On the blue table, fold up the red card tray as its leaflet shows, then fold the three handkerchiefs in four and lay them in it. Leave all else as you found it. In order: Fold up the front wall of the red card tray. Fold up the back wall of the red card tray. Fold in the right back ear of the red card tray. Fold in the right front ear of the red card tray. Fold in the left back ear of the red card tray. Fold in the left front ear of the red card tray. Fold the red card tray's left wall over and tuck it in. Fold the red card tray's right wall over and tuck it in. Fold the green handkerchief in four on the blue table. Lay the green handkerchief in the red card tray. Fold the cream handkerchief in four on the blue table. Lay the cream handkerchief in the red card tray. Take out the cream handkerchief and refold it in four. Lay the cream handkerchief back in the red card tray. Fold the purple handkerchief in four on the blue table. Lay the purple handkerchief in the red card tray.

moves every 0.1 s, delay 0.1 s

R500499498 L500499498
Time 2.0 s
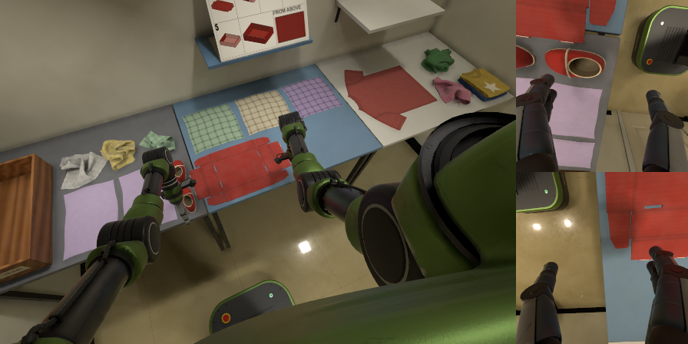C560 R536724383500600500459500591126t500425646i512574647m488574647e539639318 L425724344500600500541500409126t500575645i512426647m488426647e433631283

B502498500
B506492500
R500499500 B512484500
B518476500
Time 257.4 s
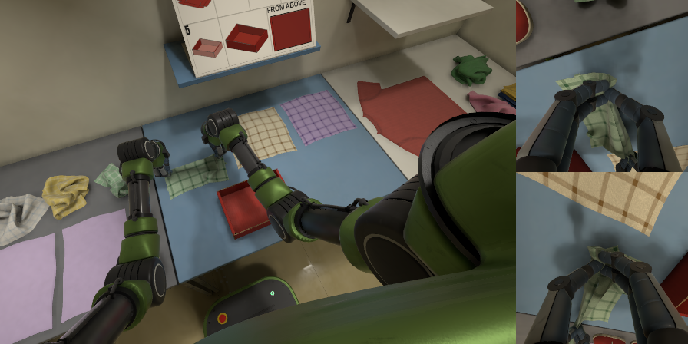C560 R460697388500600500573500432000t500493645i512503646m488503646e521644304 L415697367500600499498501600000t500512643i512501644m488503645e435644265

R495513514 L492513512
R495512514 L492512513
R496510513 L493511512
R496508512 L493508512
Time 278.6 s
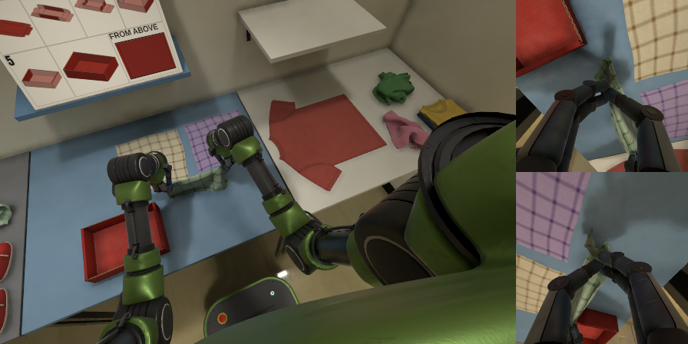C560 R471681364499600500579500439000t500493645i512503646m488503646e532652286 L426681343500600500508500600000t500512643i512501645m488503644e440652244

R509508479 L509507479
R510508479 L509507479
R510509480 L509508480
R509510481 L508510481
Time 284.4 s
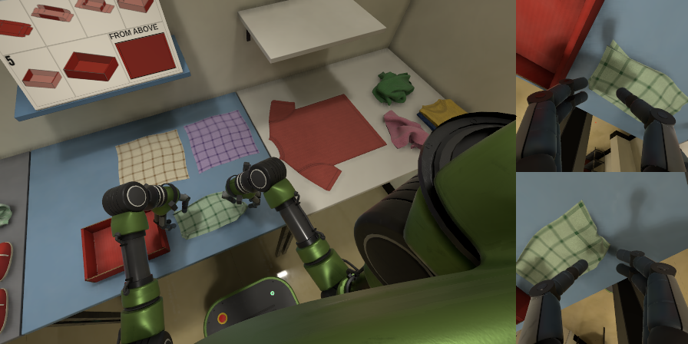C560 R487688333497600507600503491040t500471646i512528647m488528647e552654258 L435688320503600493561504579040t500529645i512472646m488472647e443655229

hold
hold
L500499499
hold
R500500499 L499499499
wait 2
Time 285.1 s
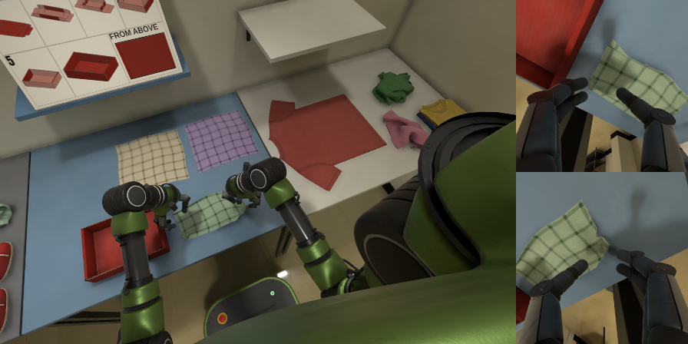C560 R487688333498600507600503491040t500471646i512528647m488528647e552654258 L435688320502600493561504579040t500529645i512472646m488472647e443655229

hold
R498501497501498500500 L502500502499501500500
R495502496502495500500 L504501505498503499500
R492503494504492499500 L506503510497507498500
R488504492506489499500 L508504515495509497500
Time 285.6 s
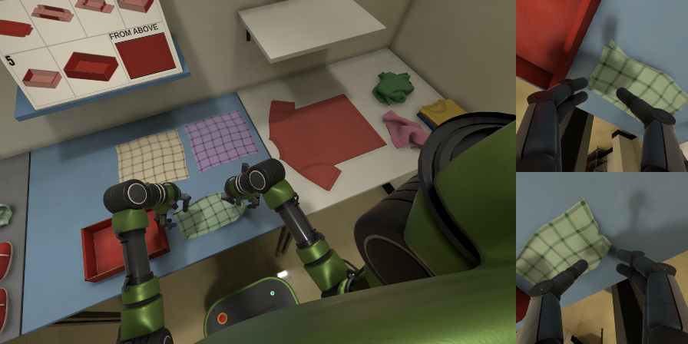C560 R486688332497600508600503494040t500471646i512528647m488528647e552654258 L435688321503600492563505577040t500529645i512472646m488472647e443654230

R485505490507487499500 L511505520494512497500
R483506488508485499500 L513506522493513497500
R482507488509484499500 L514506523492514497500
R482508487509483499500 L514506524492515496500
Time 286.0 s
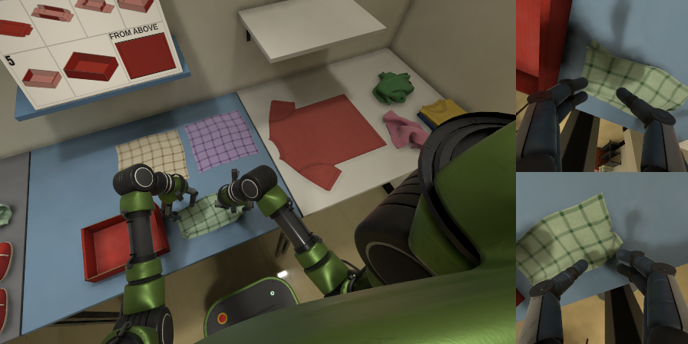C560 R480690329497599516599501510040t500471646i512528647m488528647e554654257 L439690327505599483574508567040t500529645i512472646m488472647e441653241

R481509488507485499500 L515507521493514496500
R480511488505487499500 L517509518495513497500
R479512489504489498500 L519512515497512497500
R478513489504491498500 L521514512498511497500
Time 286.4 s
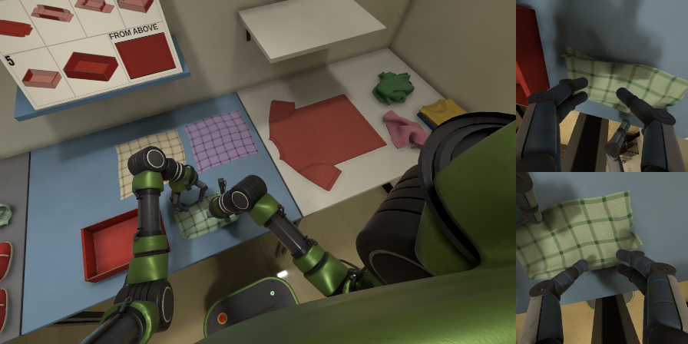C560 R473694325495597524596498528040t500471646i512528647m488528647e555654258 L445693335505597474584510553040t500529645i512472646m488472647e440649254

R478514489503491498500 L521515510499510497500
R480514490503491498500 L520515509500509497500
R484515493 L516516506500507498500
R490516496501496500500 L510516503500504499500
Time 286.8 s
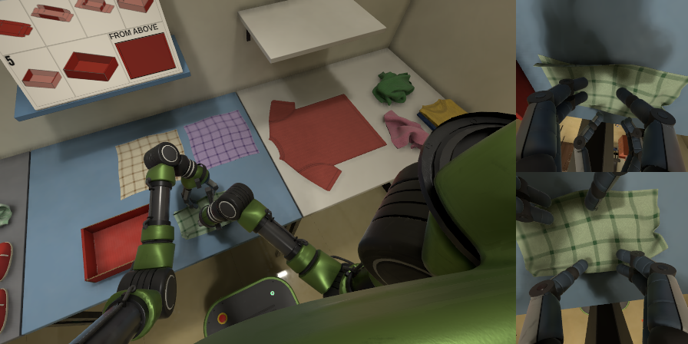C560 R466699322496596528592493538040t500471646i512528647m488528647e553654261 L452699339505596472590508542040t500529645i512472646m488472647e441647260

R495514498 L505514500
R498511499 L502510499
R499506499500500500500 L501506499
hold
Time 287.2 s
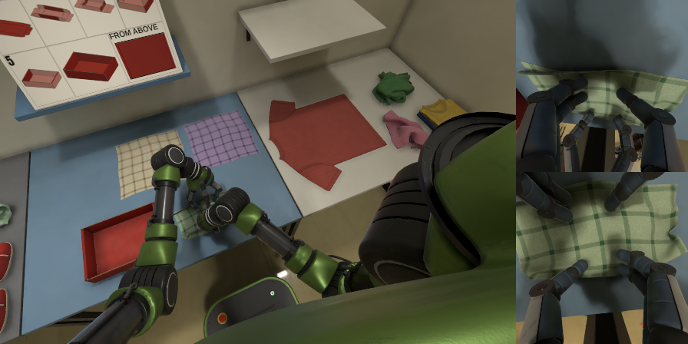C560 R464704321495596528591493540040t500471646i512528647m488528647e553654262 L454704339505596472592507540040t500529645i512472646m488472647e442646262

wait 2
R501500499 L500500499
R501502499 L500502498
R500505500 L500505498
R500505500 L500506498
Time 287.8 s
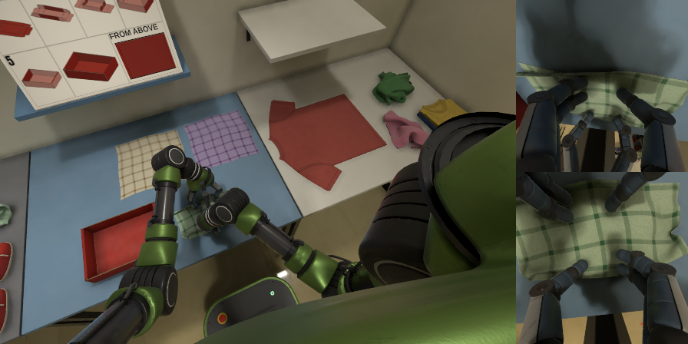C560 R464704322495596528591493540040t500471646i512528647m488528647e553654262 L454705339505596472592507540040t500529645i512472646m488472647e442646261

R500505500 L500506498
Rt500499500 L500505498
R501503500 L500504498t500501501
Rt500498501 L499503498
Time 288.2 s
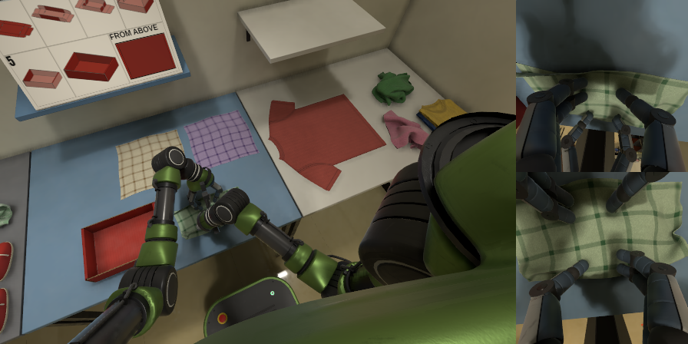C559 R463705322494596528591494540039t500472645i512528647m488528647e552654263 L454705340505596473591506540040t500528645i512472646m488472647e441646262

Li500501501
Rt500498501
L500503498
Rt500497501 Lt500501501
Rm500499500
hold
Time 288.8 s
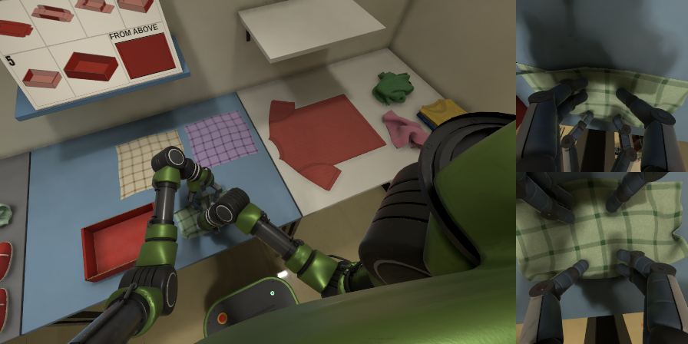C560 R463705322494596528591494540039t500472645i512528647m488528647e552654263 L454705340505596472592506540040t500529645i512472647m488472647e441646262

hold
R501503500500500500500 L499504498500500499500t500502501
R501504501499499502500t500496501 L499504498500500498500
hold
R501503500 L500503498
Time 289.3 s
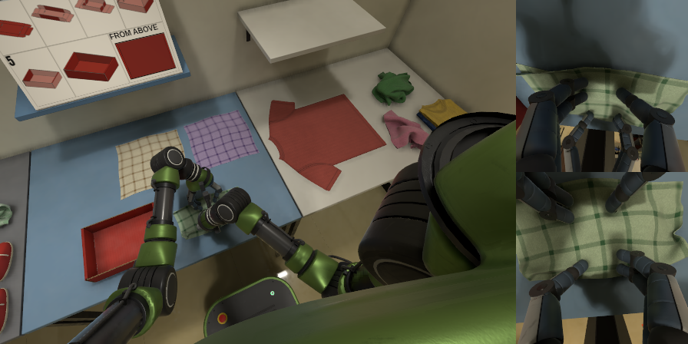C559 R463705322493596527591496541039t500471645i512528647m488527646e552654263 L453705340507596473592505540040t500529646i512472647m488472647e441646262

hold
Li500499500
Rm500501501
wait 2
Rt500504500i500495500m500496501 L500503499500500500500t500495500i500504500m500505500
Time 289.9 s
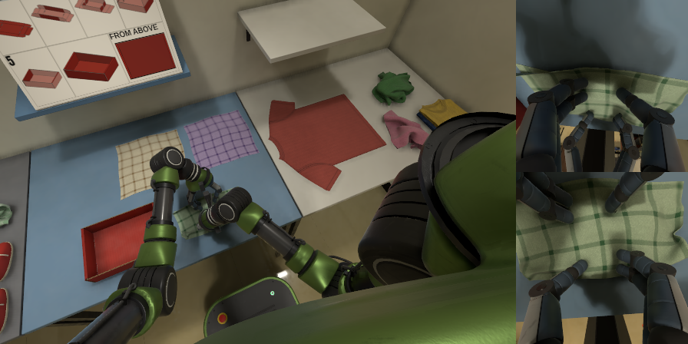C560 R464705322492596527591496541040t500471646i512528647m488527646e553654262 L453705339507596473592505540040t500529646i512472646m488472647e441646262

Rt500505500 Lt500494500
Ri500495500 L500503498m500505500
Rt500505500i500495500m500495500 Lt500494499i500504500m500505500
R500502499t500505500i500495500 Lt500494499i500504500m500505500
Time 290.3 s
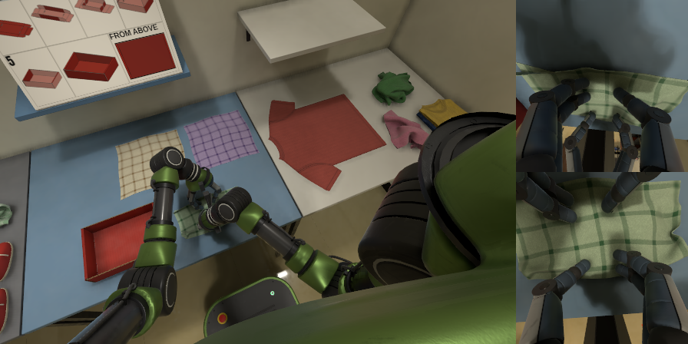C560 R464705322493596527591495541032t500476646i512523647m488526646e552654262 L453705340507596473591505540031t500524646i512474646m488478647e441646262

Rt500505500i500495500 Lt500494500i500504500m500505500
R500503499t500505500i500495500 L501503498m500505500
Rt500505500i500495500m500496500 Lt500496500m500505500
Rt500505500i500495500 Lt500495500i500504501m500505500
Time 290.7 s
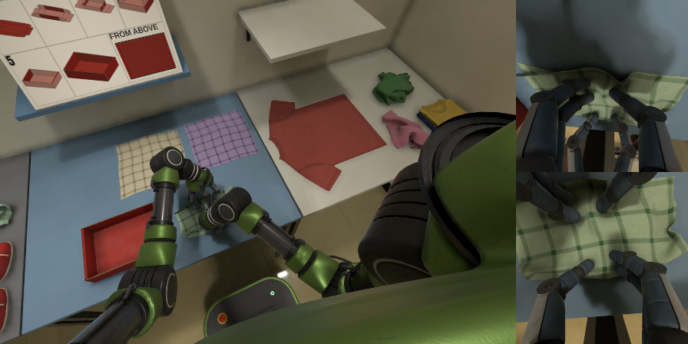C560 R464705322493596527591495541022t500482646i512517647m488525646e553654262 L453705339507596473591505540021t500518646i512476646m488483647e441646262

Rt500505500i500495500m500501501 Lt500495500i500499501m500505500
Rt500505500i500495500 L501504498t500495500m500505500
Rt500505500i500495500 L501504498t500495500m500505500
Rt500505500i500494500 Lt500495500m500505500
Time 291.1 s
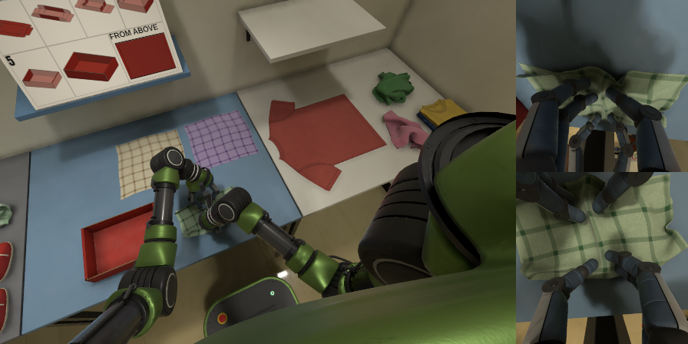C560 R464705322493596527591495541013t500487646i512511647m488525646e553654262 L453705339506596473591505540013t500512646i512476646m488489647e441646262

Rt500505500i500494500 L500503498t500495500m500505500
Rt500505500i500494500 Lt500495500m500505500
Rt500506500i500494500 Lt500495500m500505500
Rt500506500i500494500 Lt500494500m500506500
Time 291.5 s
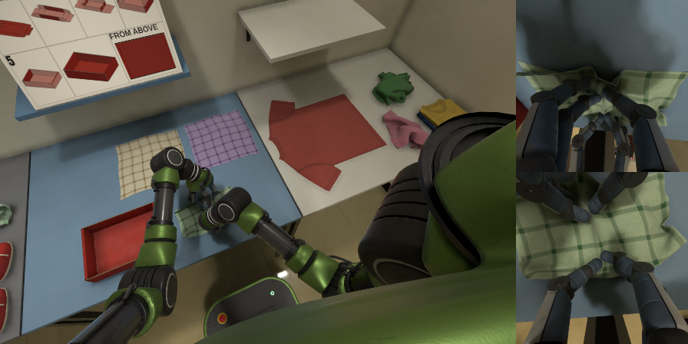C560 R464705322493596527591495541005t500493646i512505647m488525646e552654262 L453705339506596473591505540006t500508646i512476646m488493647e441646262

Ri500497499 Lt500494500m500506500
Rt500510494i500490495m500492498 Lt500490495i500507499m500509496
Rt500520488i500482490m500483495 L500504498t500480488i500516495m500518490
R500503499t500525483i500477487m500477493 Lt500473482i500523493m500525486
